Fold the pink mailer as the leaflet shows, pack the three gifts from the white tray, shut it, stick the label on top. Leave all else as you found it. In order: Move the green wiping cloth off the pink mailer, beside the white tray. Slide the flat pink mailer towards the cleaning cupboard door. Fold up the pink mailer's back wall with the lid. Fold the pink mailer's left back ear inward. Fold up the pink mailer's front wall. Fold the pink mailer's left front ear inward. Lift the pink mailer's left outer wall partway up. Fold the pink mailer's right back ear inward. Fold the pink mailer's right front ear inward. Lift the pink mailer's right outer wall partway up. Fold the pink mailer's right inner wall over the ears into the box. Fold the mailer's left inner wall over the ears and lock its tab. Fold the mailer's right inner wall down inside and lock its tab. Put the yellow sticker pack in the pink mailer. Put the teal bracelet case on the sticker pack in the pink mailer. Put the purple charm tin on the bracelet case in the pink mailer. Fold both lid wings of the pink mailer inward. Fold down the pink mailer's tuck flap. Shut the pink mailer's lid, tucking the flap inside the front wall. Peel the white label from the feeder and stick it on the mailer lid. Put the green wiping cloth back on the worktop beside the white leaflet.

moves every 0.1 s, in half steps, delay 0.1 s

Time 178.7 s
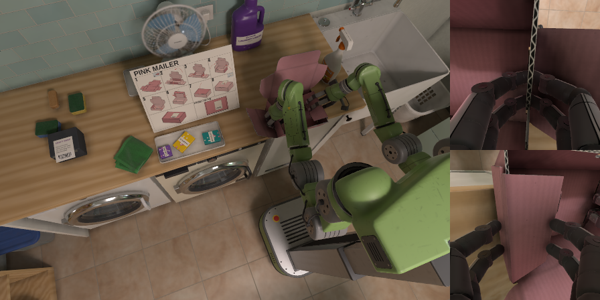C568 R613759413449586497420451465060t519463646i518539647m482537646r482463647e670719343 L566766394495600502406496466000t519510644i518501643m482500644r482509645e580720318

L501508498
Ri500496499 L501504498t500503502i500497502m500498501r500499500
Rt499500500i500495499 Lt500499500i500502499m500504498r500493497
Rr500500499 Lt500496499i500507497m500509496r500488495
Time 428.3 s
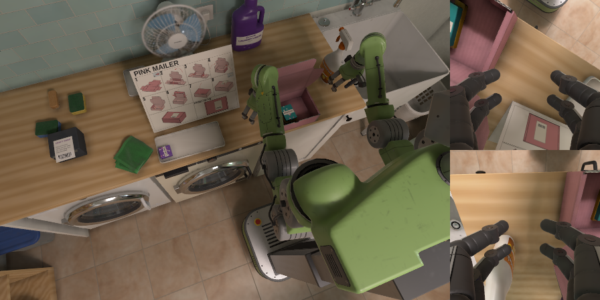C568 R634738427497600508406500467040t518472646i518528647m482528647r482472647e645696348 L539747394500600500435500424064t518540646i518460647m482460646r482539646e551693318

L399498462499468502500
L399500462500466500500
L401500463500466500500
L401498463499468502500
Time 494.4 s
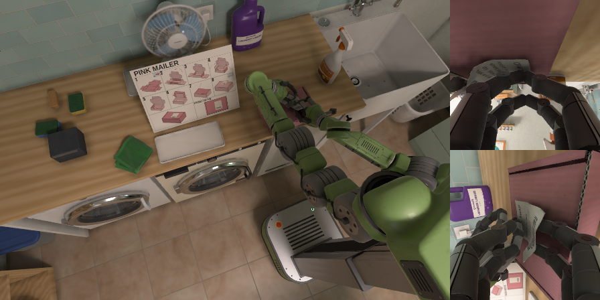C568 R591749405468559574523581446024t518483647i518523646m482517647r482483646e677712317 L585752422574564522472500596000t518502645i518493645m482497645r482506645e566695338

R505498491i500497500 L501508496i500540471m500539470
R507498486i500496500
R509498480i500496499 L501510496
R514498473i500495499
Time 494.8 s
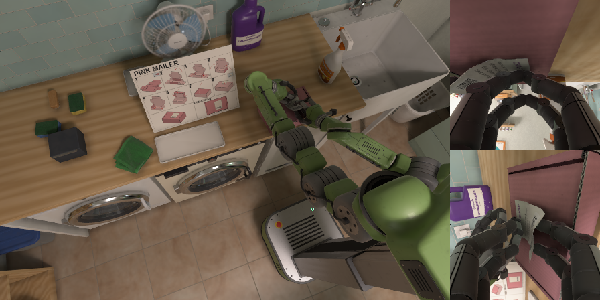C568 R592749404468558574523581446023t518483647i518521647m482518647r482483646e678712317 L585752422574564522472500596000t518502645i518493645m482497645r482506645e566695338

R518494466i500496498
R520490460i500496498
R517472464i500499500
R512456472i500501501 Lt500476483i500537474m500536473r500464474
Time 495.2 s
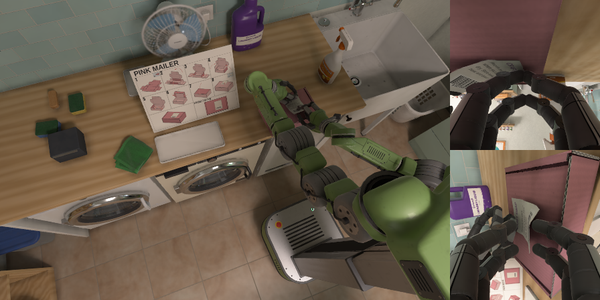C568 R595748397468558575523581446018t518483647i518516646m482518647r482483646e683712314 L585752422574564522472499596000t518502645i518493645m482497645r482506645e566695338

R509454480 Lt500482488i500529482m500528481r500472482
R505458485 Lt500488493i500520489m500519488r500481489
R503474491 Lt500495497i500510496m500509495r500491495
Lt500501500i500502500m500501499r500499499
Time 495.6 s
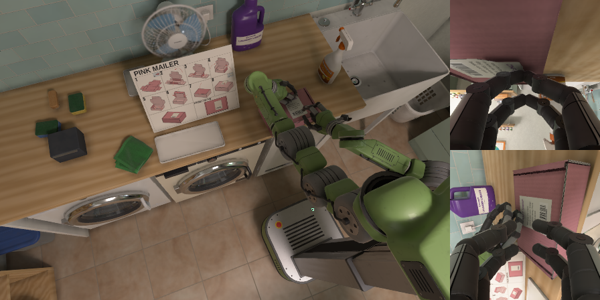C568 R597739392468559574523581446018t518483647i518517647m482518647r482483646e686709313 L585752422574564522472499596000t518503645i518493645m482497646r482506645e566695338

Li500501500r500499499
hold
hold
R500500500 Li500501500
R497500501
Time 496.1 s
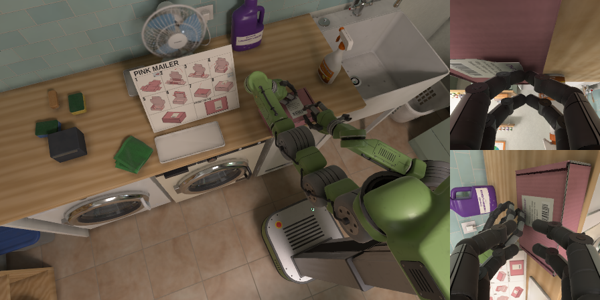C568 R597738392468559574523581446018t518483647i518517647m482518647r482483646e686709313 L585752422574564522472499596000t518506646i518493645m482495646r482508645e566695338

Lt500499499
hold
R500500500
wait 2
R502500507492500497500t500505500i500495500m500495500r500504500 L500488494t500502500i500498501m500499500r500501500
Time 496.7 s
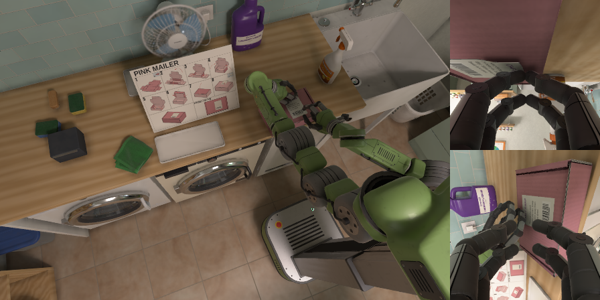C568 R597738392468559575523581446018t518483647i518517647m482518647r482483646e686709313 L585752422574564522472499596000t518506645i518493645m482495646r482508645e566695338

R503502516485500495500 L497472490497500501500t500516502i500484503m500485502r500514502
R504502525478500490500t500505500i500495500m500495500r500504500 L481470483496498511500t500528501i500471502m500469501r500528501
R507502528470500487500t500505500i500495500m500494500r500504500 L467484467493498521500t500530501i500469501m500467501r500529501
R506502530469500487500t500505500i500495500m500495500r500504500e446492538 L458494456490496528500t500519499i500480499m500478499
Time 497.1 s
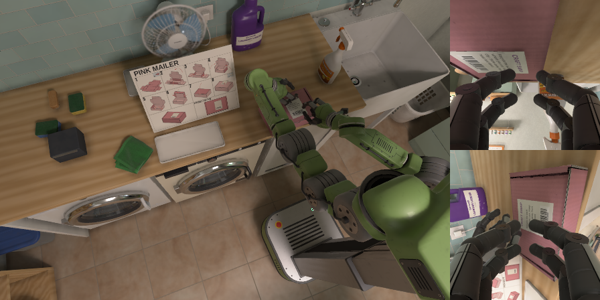C568 R597739397472570566527572436008t518488647i518512647m482513647r482487646e682707315 L582748420569569521471500596037t518527647i518474648m482476648r482526647e567695336

R506502532469500487500t500505500i500495500m500494500r500504500e441500547 L451500451489496532500r500509499
R505504534467500486500t500505500i500495500m500494500r500505500e440494555 L447504452486496533500i500498499
R503506535467500486500t500504500i500495500r500505500 L448504454486496533500t501500500m500499500
R495510538467502486500r500505500 L449506452488496534500t500499500r500499500
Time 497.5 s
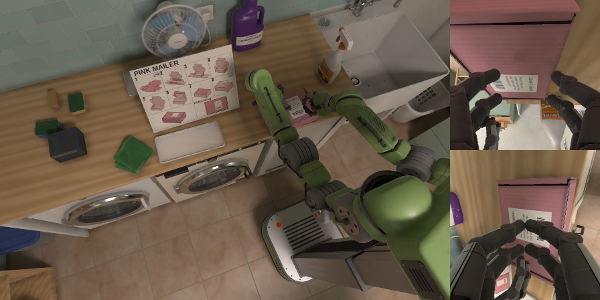C568 R598740403480586547533551421000t518494647i518508647m482506647r482492647e670706324 L571749410551585517467501595064t518540646i518460647m482461646r482539646e568697328

R486514540467502486500t500504498i500494497m500494497r500504498 L449506452488494534500m500501500r500499500
R478518539469500487500t500505498i500493497m500494497r500504498 L453504454489494532500t500499500i500501500
R471520541469500487500r500504498 L458506458490496528500
R470520543469500487500t500505498i500493497m500493497r500506498 L472518471493498521500t500499500m500501500r500499500
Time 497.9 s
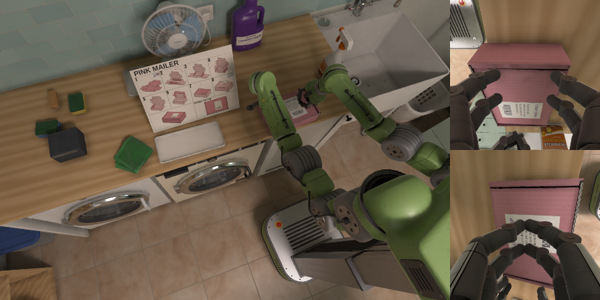C568 R595745412490597524537526411000t518494647i518507647m482505647r482493647e657698340 L559750400528595512463500593062t518539646i518461647m482461647r482539646e571699322

R471520541470500487500 L486528486494500511500i500501500
R475522534476502489500m500494498 L496526494497500503500
R481522523483502494500t500504498r500505498 L501518498
R492520512492500497500e478498533 L503512497e500502500
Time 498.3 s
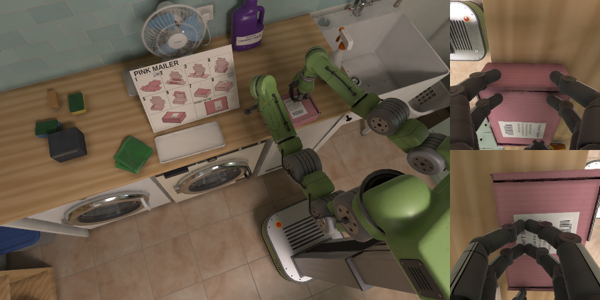C568 R589751419499600502538502407000t518495647i518507647m482505647r482493647e642687358 L556756397522597509462500593061t518539646i518462647m482462647r482538646e572701320

R499520502i500494497e492518512 L504510495
R503518497e499518504 Le499504504
R504512495m500494497 Lr500500501
R508506484
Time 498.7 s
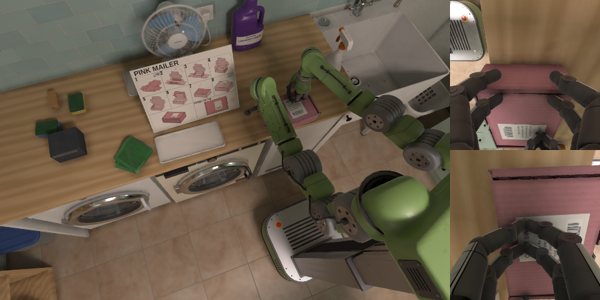C568 R589755420500600501538501407000t518495647i518507647m482505647r482493647e640688362 L556756397521597510462499593061t518539646i518462647m482462647r482540646e572702320

R513506469t500509496i500487494m500488494r500512494 Lr500498501
R516506461t500520488i500471482m500472482r500528483
R519506458498500499500t500529480i500459469m500460469r500539470
R519506458t500529480i500459468m500460468r500540470
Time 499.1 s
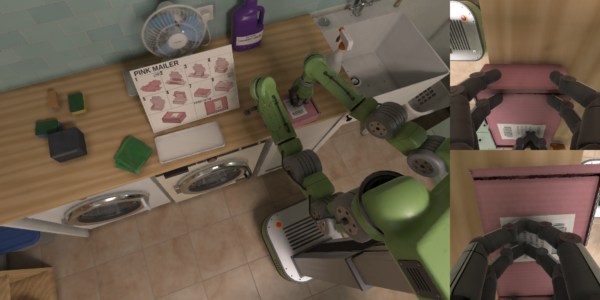C568 R591755414500600501538501407000t518496646i518506646m482504646r482494646e643691357 L556756397522597510462499593061t518539646i518462647m482462647r482539646e572702320

R517506457t500529480 Lr500498502
R515506459i500459469
R510506461
R492506469
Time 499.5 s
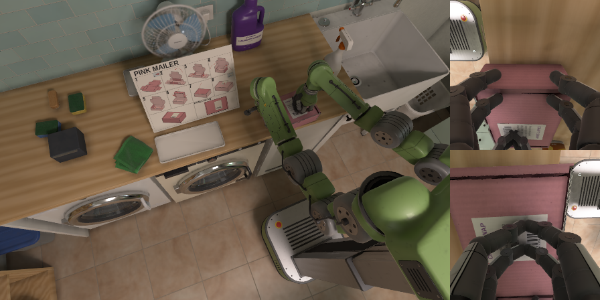C568 R594756406500600501538501407000t518496646i518505646m482503646r482494646e647694350 L556756397521597510462498593061t518539646i518462647m482462647r482538647e572702320

R474504484 L503510497
R472504507
R477502528
R482502538
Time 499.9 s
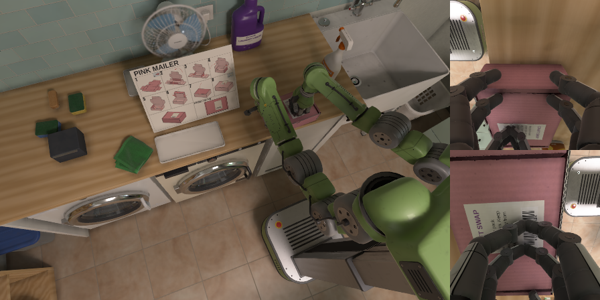C568 R589756404500600501538500407000t518496646i518505646m482503646r482494646e645693350 L556756397521597511462498593061t518539646i518462647m482462647r482539647e572702320

R483502541 Lr500498500
R486502540
R487502538
R487502536
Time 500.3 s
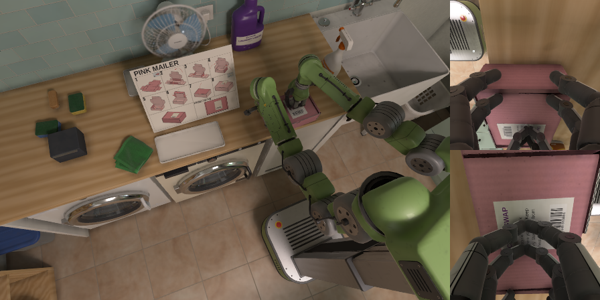C568 R586755413500600500538500407000t518497646i518506646m482503646r482494645e640689357 L556756397521597511462498593061t518539646i518462647m482462647r482538647e572702320

R489498532 L504506495
R495488520 L504494495
R502474507t500528481m500461469r500538471 L503480492497500501500t500497500i500503500m500503500r500496500
R515462493507500505500t500516489i500473482m500474482r500526483 L497466484503500503500t500495500i500505500m500505500r500495500
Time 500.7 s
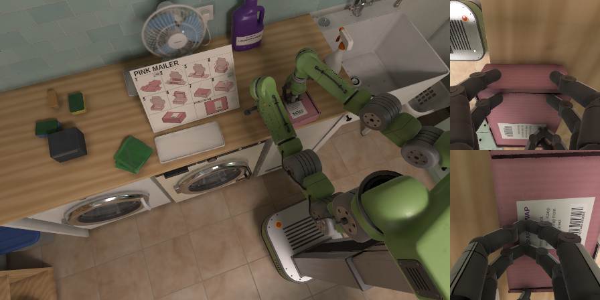C568 R583754419500600500538500407000t518496646i518505646m482503646r482494645e636686362 L556756397522597509462499593061t518538646i518462647m482462647r482537647e572702320

R529456483513500507500t500491499i500502497m500504497r500497497 L492456468511500504500m500505500
R550450473520500509500t500473501i500525501m500527501r500476501 L487448447519500507500t500493499i500511498m500511498r500488498
R563444467525500509500i500528502m500529502r500473502 L481444434524500511500t500499500i500502500m500502500r500499500
R566446468525500509500t500481501i500524502m500524502 L479446433524500511500
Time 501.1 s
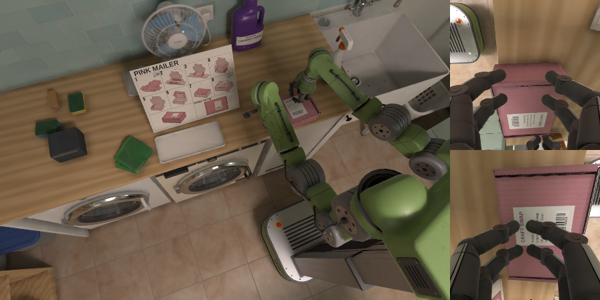C568 R591744416495599512538513408020t518480646i518516646m482516646r482483645e645689354 L553746390517596520462488592046t518532646i518470646m482470646r482529646e574703311

R561450473524500511500m500511500 L478450441522500510500
R547462481519500507500t500497500 L481462457518500509500
R530476487511500504500r500499500 L487476470513500505500i500499500m500499500
R514488496506500502500 L495488485
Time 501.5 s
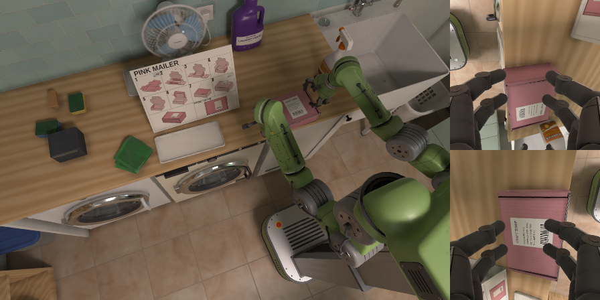C568 R602734410488595528536530412049t518467647i518533647m482533647r482467647e659695340 L548736378510593536463470588050t518533646i518468647m482468647r482533647e578706296

hold
hold
hold
hold
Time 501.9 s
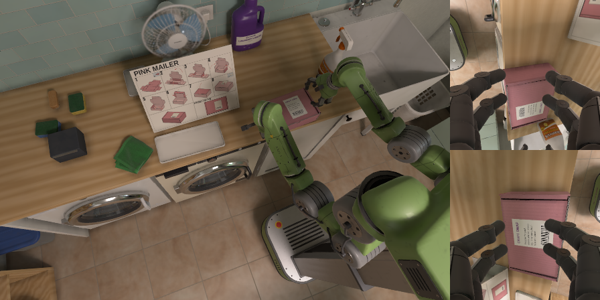C568 R603733411488595529536531412050t518467647i518533647m482533647r482467647e660696338 L547735378510592537464469588050t518533646i518467647m482467646r482533647e579706294

hold
R504498495
R504500495 L501498496
R503500497
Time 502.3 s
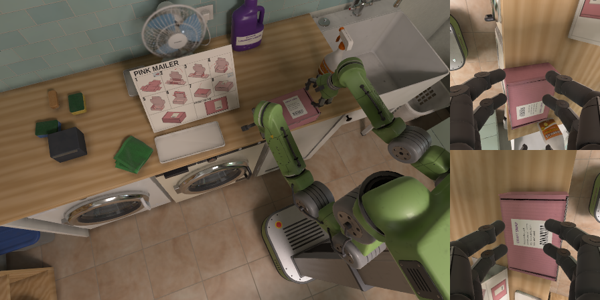C568 R603733410488595529536531412050t518467647i518533647m482533647r482467647e661696337 L548735377510592537464469588050t518533646i518467647m482467646r482533647e579706294

hold
L503500499
hold
B501502500
B505510499
B512521497
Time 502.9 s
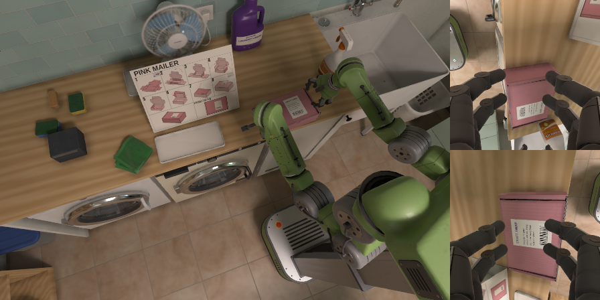C568 R603733410488595529536531412050t518467647i518533647m482533647r482467647e660696337 L548735377510592537464469588050t518533646i518467647m482467646r482533647e579706293

B519533494
B525543493
B528550493
B530552493
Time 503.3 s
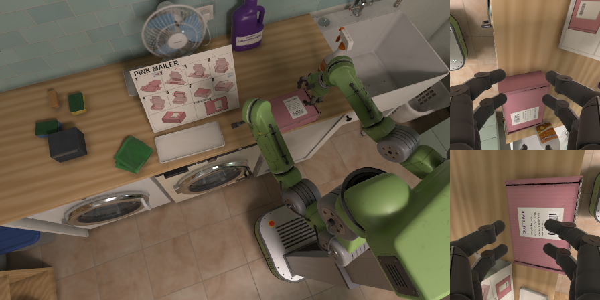C568 R591733412488595529534532412050t518467647i518533647m482533647r482467647e646696339 L535734380510592537465469588050t518533646i518467647m482467646r482533647e564706296

B530551492
B527547492
B522540494
B517529496
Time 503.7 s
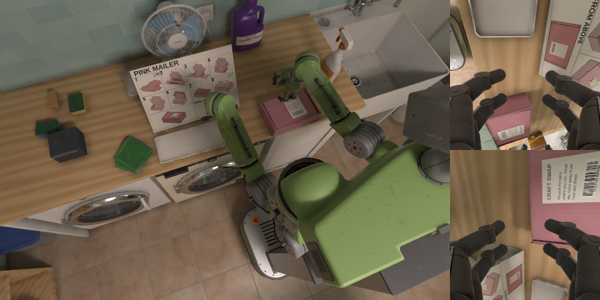C568 R566733417489595529533531411050t518467647i518533647m482533647r482467647e622696342 L510736386512592536467469589050t518533646i518467647m482467646r482533647e539706301

B510518497
hold
hold
hold
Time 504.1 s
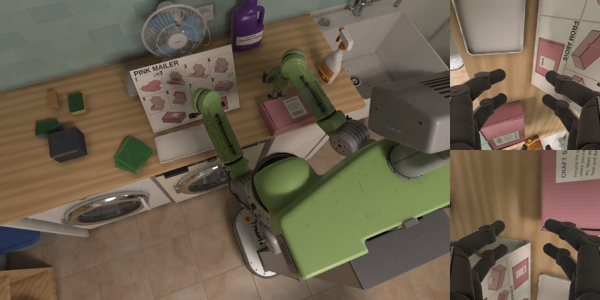C568 R558733419490595529532531410050t518467647i518533647m482533647r482467647e613696343 L501736388512592536468470590050t518533646i518467647m482467646r482533647e530706303

hold
hold
L492502499500500500500
hold
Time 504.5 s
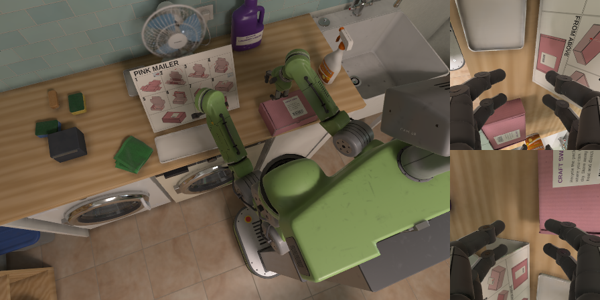C568 R560733418489595529532531411050t518467647i518533647m482533647r482467647e613696343 L503735388512592536468469589050t518533646i518467647m482467646r482533647e530706303

L501500498
hold
hold
Lt500501500i500498500m500498500r500502500
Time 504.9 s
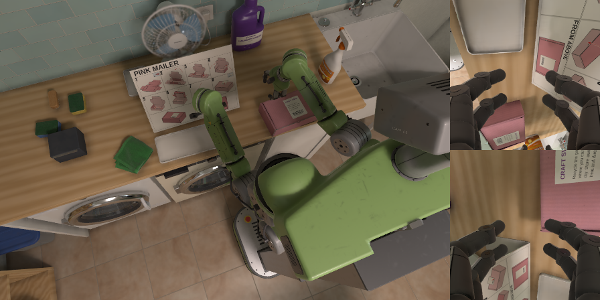C568 R559733419489595529532531411050t518467647i518533647m482533647r482467647e613696343 L502735388512592536468469590050t518533646i518467647m482467646r482533647e530706303

Lt500514502i500485502m500485502r500515502
Lt500538498i500461498m500461498r500539498
Lt500555488i500445489m500447490r500555489
Lt500551480i500446480m500448482r500554480
